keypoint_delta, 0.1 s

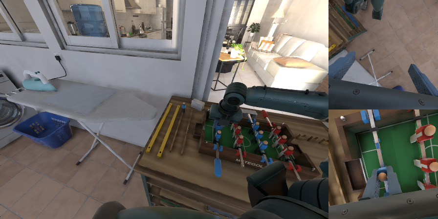R 252 400 391, 9 96 25, 95 0 -32, 16. L -304 88 47, 0 100 0, -93 0 -38, 110. Base. Head -22 38. Camera 482, 0 61 79, 100 0 0

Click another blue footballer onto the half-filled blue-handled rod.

R500501500487500503513500494 L500500500 B500500500 E501500
